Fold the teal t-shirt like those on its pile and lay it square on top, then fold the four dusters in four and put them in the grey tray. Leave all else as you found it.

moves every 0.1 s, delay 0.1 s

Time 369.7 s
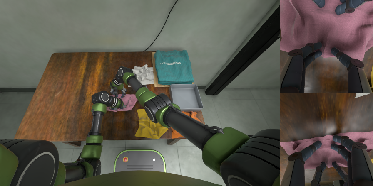C560 R464708365503599486600497501023t500480645i512524646m488517646e522624303 L464708339495598518600505501020t500519646i512482646m488483647e447653243 E500560

R496501499i500501500m500495500 L495501499t500494500i500505500m500505500
R496501499t500503500i500501500m500495500 L495501499t500494500m500505500
R496501498t500503501m500495500 L495501499t500494500i500505500m500505500
R496501498t500503501m500495500 L495501499t500494500i500505500m500505500
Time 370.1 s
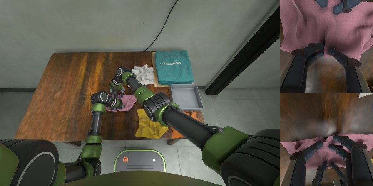C560 R462708365503599486600497501017t500484645i512525646m488511647e521622304 L462708339495598518600505501007t500512646i512487646m488489646e447653243 E500560

R496501498t500504501i500500501m500495500 L495501499t500494499i500505500m500505500
Rt500504500m500495500 Lt500494499i500505500m500505500
Rt500504500m500494500 Lt500493499i500505500m500505500
Rt500505500i500499500m500494500 Lt500498499i500505500m500505500
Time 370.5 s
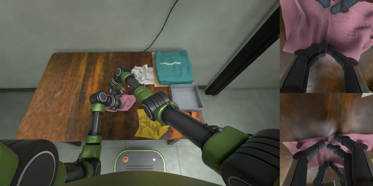C560 R461708365503599486600497501011t500489645i512526647m488507647e520622304 L461708339495598518600505501001t500510646i512491647m488493647e447653243 E500560

Rt500505500m500494499 L499502499i500506500m500501500
Rt500505500m500495499 Li500507499
Rt500502500m500497499 Li500508499
Rt500505498i500495499m500493497 Lt500493498i500504498m500504499
Rt500509495i500492498m500489495 Lt500489495i500506496m500507497
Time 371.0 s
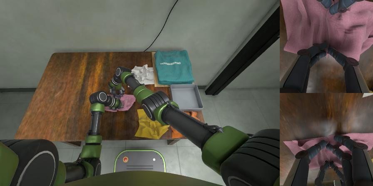C560 R461708365503599486600497501007t500492646i512526647m488505648e520621305 L461708339495598518600505501000t500511647i512494648m488494647e447653243 E500560

Rt500512494i500490497m500487494 Lt500485494i500509495m500510496
hold
Lt500486494
hold
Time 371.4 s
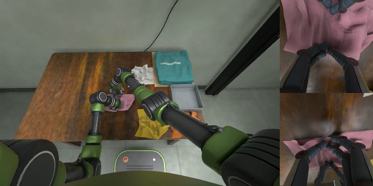C560 R461708365503599485600497501002t500493645i512518645m488505648e520621305 L461708339495598518600505501000t500510646i512494647m488494647e447653243 E500560

hold
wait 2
R501501498502500500500t500512494i500499500m500486494 L500501499502500500500t500484493i500511495m500511496
R501501498504500500500t500513494i500498500 L500501498505500500500m500512495
R501500498506500500500m500485493 L500500498507500501500
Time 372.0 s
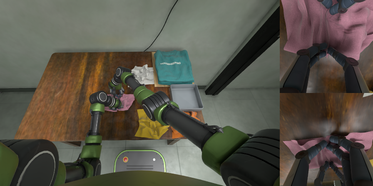C560 R461708365503599487600497501000t500494645i512515644m488505648e521623303 L461707339495598519600505501000t500510646i512494647m488494647e447653242 E500560

R501500498507500500500 L500500498508500501500
R501500498508500500500 L500500499507500501500t500484492
R501501498507500500500 L500499499507500500500
R501501498506500500500
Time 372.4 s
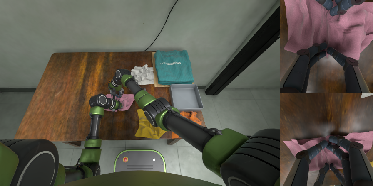C560 R461708365503600493600497501000t500494645i512514644m488506648e522627300 L461707339494596526600506501000t500510646i512494647m488494647e447653239 E500560

hold
hold
L501500499501500500500t500486494i500510495m500510496
Lt500490496i500507497m500507498
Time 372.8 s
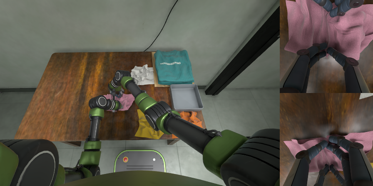C560 R461708365503600497600497501000t500494645i512514644m488506648e523630297 L461707339494596529600505502000t500510646i512494647m488494647e447653237 E500560

Lt500491497m500506498
Li500506498
Lt500490496i500507497m500507497
Lt500489495i500508497m500508497
Lt500488494i500509496m500509496
R501500499 L500499499t500486493i500510495m500510495
R501498499 L500497499t500485493i500511495m500511495
R502495499 L500494499t500486494m500510496
R501491499 L501491499501500500500t500488495i500509497m500509497
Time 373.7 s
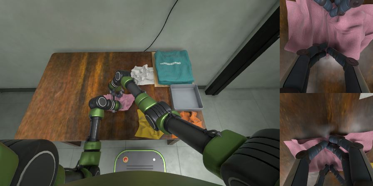C560 R461707365503600497600497501000t500494645i512514644m488506648e523630296 L461707339494595529600505502000t500510646i512494647m488494647e447653236 E500560

R501488499t500510496i500501501m500485494 L501488499t500491497i500506498m500506498
R501486499501500500500t500506497i500504501m500488495 L501487499
R501486498t500505499m500489496 L501487500501500500500t500491496i500506497
R501486498501500500500 L501487500
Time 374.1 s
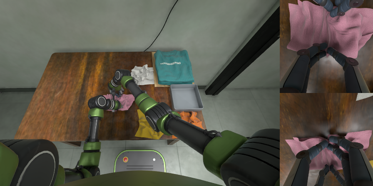C560 R461704364503600498600497501000t500495644i512516645m488506649e524631295 L461704339494595530600505502000t500510647i512494647m488494647e448653235 E500560

R501487499t500505498 L501488500501500500500
R501488499501500500500 L500489499
L500492499
R500495499
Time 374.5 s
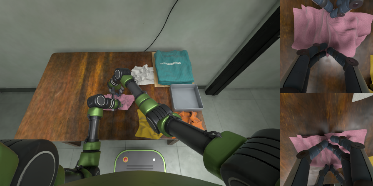C560 R461700364503600499600497500000t500495645i512518645m488506649e525632294 L461700339495595531600505502000t500511646i512494647m488494647e448653235 E500560

hold
hold
hold
R501501499500500501500 L501500499
R501503499 L501501499
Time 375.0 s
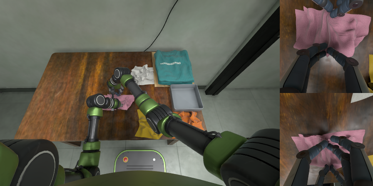C560 R461700364503600499600497500000t500495645i512518645m488506649e525632294 L461699339495595531600505502000t500511646i512494647m488494647e448653235 E500560

R502507499499500502500 L501502499
R502510499499500503500 L501503500
R502511499498501503500 L501503500
R502512499498501503500 L501503500
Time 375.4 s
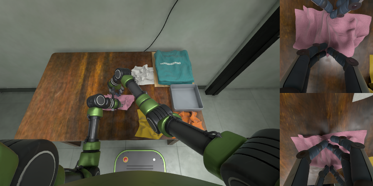C560 R461702364501600498600499501000t500495645i512518645m488506649e525632294 L461700339495595531600505502000t500511646i512494647m488494647e448653235 E500560

R502511499498500503500 L501503500
R502512499499500503500 L501503500
R501510499499500503500
R501509499 L501502500
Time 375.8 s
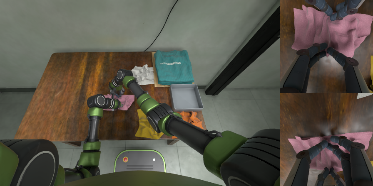C560 R461705364498600496600502500000t500495645i512518645m488506649e526632295 L461701339495595531600505502000t500511646i512494647m488494647e448653235 E500560

hold
hold
Rt500506497
Rt500507497i500498500m500488494
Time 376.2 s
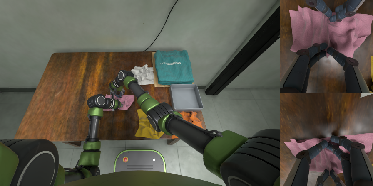C560 R461707364496600495600504500000t500495645i512517645m488506649e526631296 L461702340495595531600505502000t500511646i512494647m488494647e447653236 E500560

Rt500509496m500487494
Rt500510495i500497499m500486493
Rt500507497i500499500m500489495
R503501499t500494500i500504501m500502497
R504501499t500480501i500510502m500516498
R505501499t500476501i500511502m500519498
R505499499t500478501m500520500
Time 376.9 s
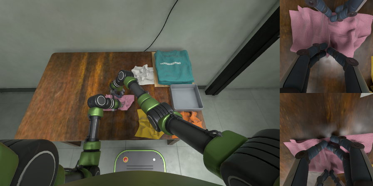C560 R462708364496600495600504500006t500491645i512519646m488508647e526632296 L461702340495595531600505502000t500511646i512494647m488494647e448653236 E500560

R506500499t500486500i500507501
R506500499t500494500i500506501m500506500
R505500499t500500499
R505500499t500502500i500505500
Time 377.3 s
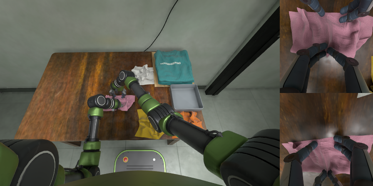C560 R463708364496600496600504500041t500469645i512527646m488527647e527632295 L461702340495595531600505502000t500511646i512494647m488494647e448653236 E500560

R505500499
R506500499
R506500499i500503501
R506500499
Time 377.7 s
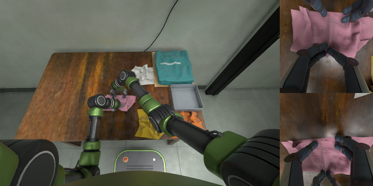C560 R464708364496600496600504500041t500471645i512529646m488527646e528633295 L461702340495595531600505502000t500511646i512494647m488494647e448653236 E500560

R505500499
R504500499i500501501
R503500499
Ri500501501
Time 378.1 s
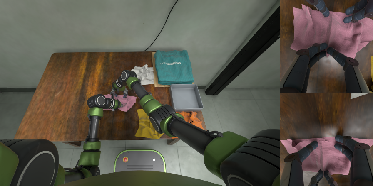C560 R466708364496600496600504500041t500471645i512529646m488528646e528634294 L461702340495595531600505502000t500511646i512494647m488494647e447653236 E500560

hold
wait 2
R500498499
R500496498500500499500
R500495498500500498500
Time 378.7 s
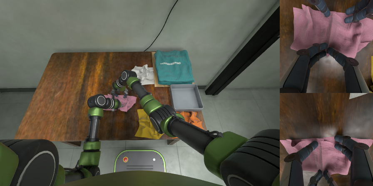C560 R466707364497600495600503500040t500471645i512529647m488528646e529634294 L461702340495595531600505502000t500511646i512494647m488494647e448653236 E500560

R500496497500500497500i500501500
R500497497500500497500i500499500
R500499496501500496500
R500501497i500498499
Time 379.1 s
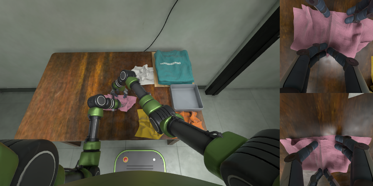C560 R466707364500600495600500500041t500471645i512529647m488528646e528634294 L461702340495595531600505502000t500511646i512494647m488494647e448653236 E500560

R500502498
R501504499
R501504499
hold
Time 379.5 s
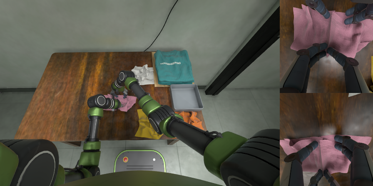C560 R466708363502600496600498500039t500471645i512527646m488528646e527634293 L461702340495595531600505502000t500511646i512494647m488494647e448653236 E500560

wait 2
R502501499t500495500i500505500m500505500
R503501499t500492500i500506500m500506500
R504501499t500491500
R504501499t500492500
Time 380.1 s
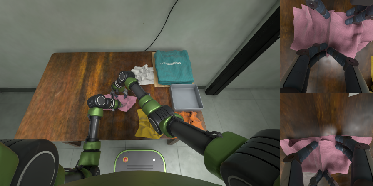C560 R466708363501600496600499500045t500469645i512531646m488531647e528634294 L461702340495595531600505502000t500511646i512494647m488494647e447653236 E500560

R504501499
R504501499t500496501
hold
Rt500498501m500501500
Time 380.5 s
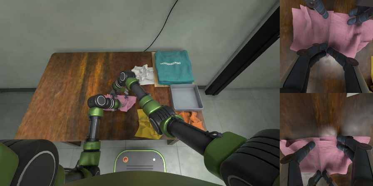C560 R467708363501600496600499500053t500463645i512533646m488533646e528634293 L461702340495595531600505502000t500511646i512494647m488494647e447653236 E500560

Rt500502500i500498500m500498500
Rt500506499i500496499m500495499
Rt500509498i500494499m500493499
Rt500508499
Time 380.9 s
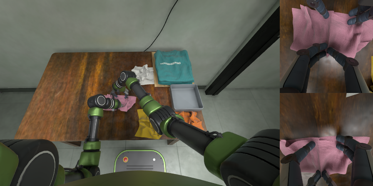C560 R467708363501600496600499500049t500465645i512531646m488531646e528634293 L461702340495595531600505502000t500511646i512494647m488494647e447653236 E500560

Ri500497500
Rt500502501i500498501
Rm500499501
hold
R500501499t500506499i500495499m500495499
R499501499t500511497i500491498m500491498
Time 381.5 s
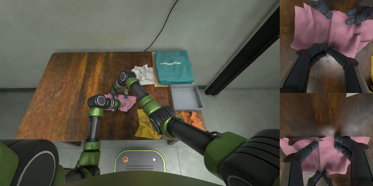C560 R467708363501600496600499500039t500471645i512527646m488526646e528634293 L461702340495595531600505502000t500511646i512494647m488494647e447653236 E500560

R498500499t500514496i500488497m500489497
R497500499t500512497i500490498m500490498
R496499499t500508499i500492499m500492499
R496499499t500506499i500494499m500494499
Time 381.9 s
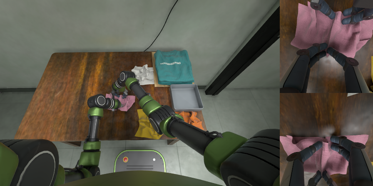C560 R466708363502600496600498500013t500485641i512515644m488515644e527634293 L461702340495595531600505502000t500511646i512494647m488494647e448653236 E500560

R496499499t500505499i500494499m500494499
R496499499t500505499i500494499m500495499
R496499499t500504500m500495500
R496499499t500504500i500496500m500496500
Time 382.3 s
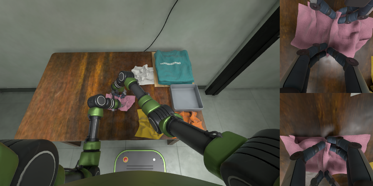C560 R465708363502600496600498500001t500490640i512509643m488509643e527633294 L461702340495595531600505502000t500511646i512494647m488494647e448653236 E500560

R496499499t500504500i500496500m500495500
R496499499t500505499i500495499m500495499
R496499499t500506498m500494498
R496499499i500494498m500494498
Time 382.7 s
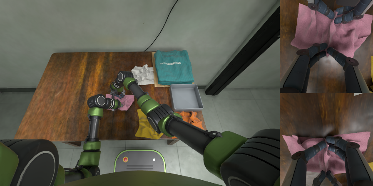C560 R463708363502600496600498500000t500491642i512507644m488507644e526632294 L461702340495595531600505502000t500511646i512494647m488494647e448653236 E500560

R496499499t500506498m500494498
R496499499
Rt500507497m500494498
Ri500494498
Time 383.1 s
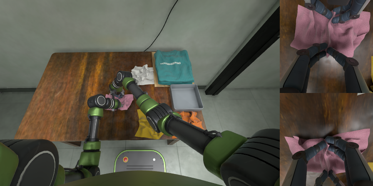C560 R462708363502600496600498500000t500492642i512507644m488507644e525631295 L461702340495595531600505502000t500511646i512494647m488494647e448653236 E500560

Rt500507497m500493498
hold
hold
Rt500508497i500494498
R500500499
Rm500493497
hold
Ri500493497
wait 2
R501496500 L500498499501500500500
R501492500501500500500 L500496499
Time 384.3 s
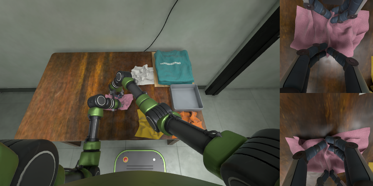C560 R461708363502600496600498500000t500492642i512506645m488506645e524631295 L461702340495595531600505502000t500511646i512494647m488494647e448653236 E500560

R501487500 L500494499
R500483500502500500500 L501492499501500500500
R500482500 L501491499501500499500
R500481500502500500500t500508497 L501491499
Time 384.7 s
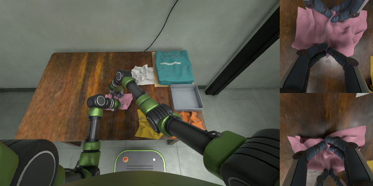C560 R462704363502600497600498500000t500492642i512506644m488506645e525633294 L461700340495595532600505502000t500511646i512494647m488494647e448653235 E500560

R500483500 L500492499501500499500
R500485500m500492497 L500493499
L500495499501500500500
R501494499t500508496 L501497499
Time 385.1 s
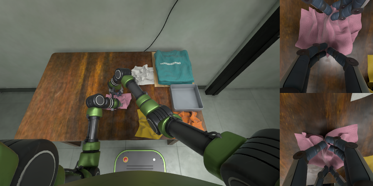C560 R461700364502600499600498500000t500492643i512506644m488506645e526633293 L461698340496594533600504502000t500511646i512494647m488494647e448653235 E500560

Ri500493497
hold
hold
hold
hold
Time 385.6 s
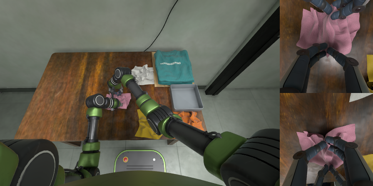C560 R461699364502600499600498500000t500492643i512506644m488506645e526633293 L461698339496594533600504502000t500511646i512494647m488494647e448653235 E500560

R500496499501500500500 L501496499
R500492499 L501492499501500500500
R500486499502500500500 L501486499
R501482500502500500500 L501482499502500500500
R501477500502500500500 L502478499
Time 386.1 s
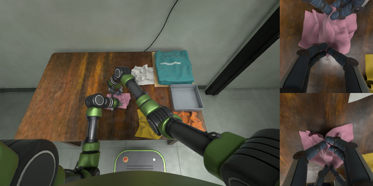C560 R461696364502600500600498500000t500492643i512506644m488506645e526634292 L461695339496594534600504502000t500511646i512494647m488494647e448653234 E500560

R501474501503500500500 L502475499502500500500
R501472501 L502474499502500500500
R501472501503500500500 L501472499502500500500
R501472501 L501472499502500500500
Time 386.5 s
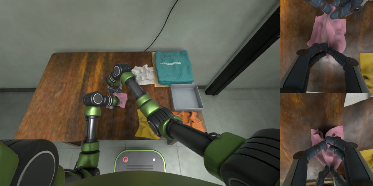C560 R461687364502600503600498500000t500492643i512506644m488506645e526635291 L461687340496593536600504502000t500511646i512494647m488494647e448653235 E500560

R501472501503500500500 L501471499502500500500
R500471502 L501472500502500500500
R500470503503500500500 L501471501502500500500
R500470504503500500500 L501471502502500500500
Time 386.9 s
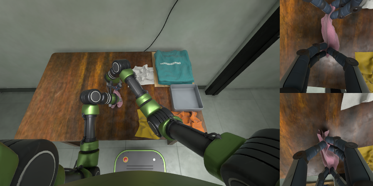C560 R461680365502600505600498500000t500492643i512506644m488506645e526635291 L461679340496592538600504502000t500510646i512494647m488494647e448653236 E500560

R501471504503500500500 L501471503502500500500
R501472504503500500500 L501472504502500500500
R501474504 L501474504502500500500t500490496m500507497
R501477504502500500500 L501478503502500500500t500491496
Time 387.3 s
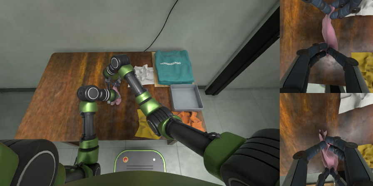C560 R461671366502600509600498500000t500492643i512506644m488506645e526634292 L461670341496592540600504502000t500510646i512494647m488494647e448653239 E500560

R501482503 L501482502
R501489502
R501494501
hold
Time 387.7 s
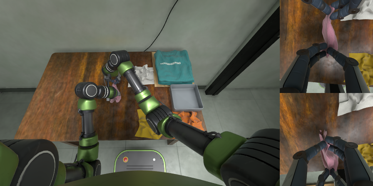C560 R461666368502600510600498500000t500492643i512506644m488506645e525633293 L461665342496591541600504502000t500510646i512494647m488494647e447653242 E500560

Lt500490496
Lt500489496i500508497m500508497
Lt500488494i500509496m500509496
Lt500486494i500510496m500510496
